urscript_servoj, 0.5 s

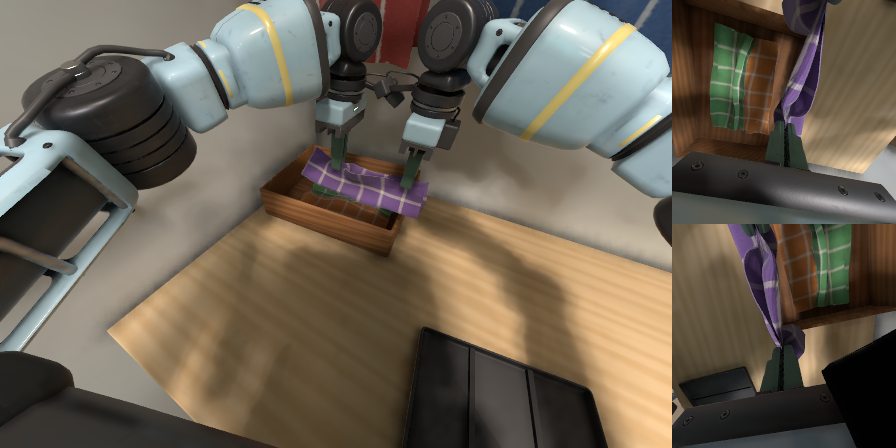R joints 131 9 -81 63 96 -100 -21, 599 -36 196, 0 7 -100, 97 -24 -2, 3. L joints 134 8 -91 49 98 -104 -62, 637 103 194, -5 6 -100, -97 23 6, 3. Torso joints 343. Base. Head 12 45. Camera 215 17 446, 69 15 -71, 21 -98 0
servoj([2.2797, 0.1628, -1.4147, 1.1038, 1.6712, -1.7490, -0.3644]) # right
rq_move(247) # right
servoj([2.3448, 0.1385, -1.5826, 0.8507, 1.7105, -1.8075, -1.0885]) # left
rq_move(248) # left
set_torso([0.343])
set_base([0.000, 0.000, 0.0000])
set_head([0.2108, 0.7840])

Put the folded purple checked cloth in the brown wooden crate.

servoj([2.2626, 0.0291, -1.4133, 0.8971, 1.6374, -1.7098, -0.4429]) # right
rq_move(245) # right
servoj([2.3235, 0.1235, -1.6052, 0.7128, 1.6590, -1.8192, -1.2289]) # left
rq_move(249) # left
set_head([0.2094, 0.7857])
